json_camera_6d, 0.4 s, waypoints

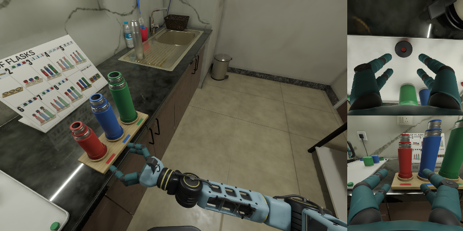R -160 142 456, -91 -30 27, 41 -67 62, 69, tips 19 -42 131, 19 43 132, -19 42 131, -19 -43 132. L -660 358 272, 1 67 74, -94 -26 24, 53, tips 19 34 131, 19 -34 131, -19 -35 131, -19 35 131. Base. Camera 1370, 0 -68 -73
{"right": {"position": [-0.160, 0.142, 0.456], "rotation": [0.003, -0.675, -0.737, 0.407, -0.673, 0.618], "gripper": 0.069, "thumb": [0.019, -0.042, 0.131], "index": [0.019, 0.043, 0.132], "middle": [-0.019, 0.042, 0.131], "ring": [-0.019, -0.043, 0.132]}, "left": {"position": [-0.660, 0.358, 0.272], "rotation": [-0.353, 0.694, -0.628, -0.936, -0.257, 0.241], "gripper": 0.053, "thumb": [0.019, 0.034, 0.131], "index": [0.019, -0.034, 0.131], "middle": [-0.019, -0.035, 0.131], "ring": [-0.019, 0.035, 0.131]}, "base": [0.000, 0.000, 0.000]}

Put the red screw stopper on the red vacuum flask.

{"right": {"position": [-0.160, 0.143, 0.457], "rotation": [0.002, -0.677, -0.736, 0.407, -0.672, 0.619], "gripper": 0.069, "thumb": [0.019, -0.042, 0.131], "index": [0.019, 0.043, 0.132], "middle": [-0.019, 0.043, 0.132], "ring": [-0.019, -0.043, 0.132]}, "left": {"position": [-0.665, 0.383, 0.265], "rotation": [-0.348, 0.687, -0.637, -0.937, -0.256, 0.236], "gripper": 0.053, "thumb": [0.019, 0.034, 0.131], "index": [0.019, -0.035, 0.131], "middle": [-0.019, -0.035, 0.131], "ring": [-0.019, 0.035, 0.131]}, "base": [0.000, 0.000, 0.000]}
